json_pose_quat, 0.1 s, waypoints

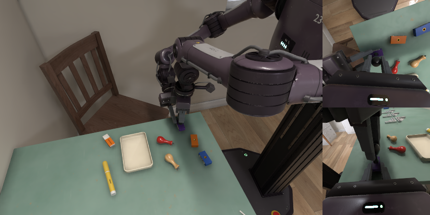R 429 -84 20, -11 89 -45, 99 12 -1, 24. L 424 -62 64, 1 1 -100, 26 97 1, 26. Camera 570 446 642, -9 -70 -71, -99 14 -1
{"right": {"position": [0.429, -0.084, 0.020], "rotation": [0.394, -0.565, -0.637, -0.345], "gripper": 0.024}, "left": {"position": [0.424, -0.062, 0.064], "rotation": [0.002, 0.131, 0.991, 0.003], "gripper": 0.026}}

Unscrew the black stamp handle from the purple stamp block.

{"right": {"position": [0.428, -0.084, 0.018], "rotation": [0.393, -0.567, -0.637, -0.344], "gripper": 0.001}, "left": {"position": [0.423, -0.062, 0.067], "rotation": [0.002, 0.138, 0.990, 0.001], "gripper": 0.017}}
